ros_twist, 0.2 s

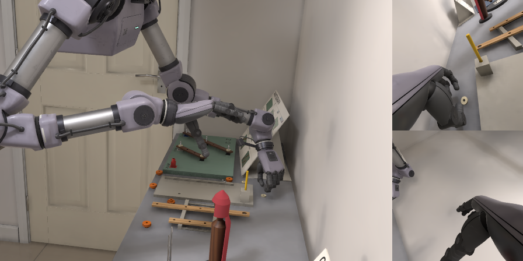R 351 -149 346, 70 8 -71, 60 48 64, 96, tips 15 -12 123, 26 105 124, 5 106 125, -16 106 122, -40 102 103. L 506 251 27, 0 0 -100, -45 89 0, 16, tips 15 -25 108, 23 -68 110, 5 -43 75, -11 -40 66, -27 -37 59. Base. Camera 382 -1170 690, -9 95 -31, 99 11 6

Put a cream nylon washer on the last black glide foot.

right_twist: {linear: {x: 0.000, y: 0.000, z: 0.000}, angular: {x: 0.00, y: 0.00, z: 0.00}}
right_gripper: {position: 0.096}
right_thumb: {thumb_x: 0.000, thumb_y: 0.000, thumb_z: 0.000}
right_index: {index_x: 0.000, index_y: 0.000, index_z: 0.000}
right_middle: {middle_x: 0.000, middle_y: 0.000, middle_z: 0.000}
right_ring: {ring_x: 0.000, ring_y: 0.000, ring_z: 0.000}
right_little: {little_x: 0.000, little_y: 0.000, little_z: 0.000}
left_twist: {linear: {x: 0.005, y: -0.003, z: -0.060}, angular: {x: 0.00, y: 0.00, z: 0.00}}
left_gripper: {position: 0.016}
left_thumb: {thumb_x: 0.000, thumb_y: 0.000, thumb_z: 0.000}
left_index: {index_x: 0.000, index_y: 0.000, index_z: 0.000}
left_middle: {middle_x: 0.000, middle_y: 0.000, middle_z: 0.000}
left_ring: {ring_x: 0.000, ring_y: 0.000, ring_z: 0.000}
left_little: {little_x: 0.000, little_y: 0.000, little_z: 0.000}
cmd_vel: {linear: {x: 0.000, y: 0.000}, angular: {z: 0.00}}
